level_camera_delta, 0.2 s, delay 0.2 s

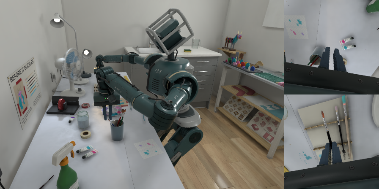R -357 599 1580, 0 100 1, -97 0 -23, 5. L -144 455 730, 1 100 0, -98 1 -22, 12. Base. Camera 685, 1 42 91, 100 -3 0

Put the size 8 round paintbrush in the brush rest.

R507546500500500500495 B500500500
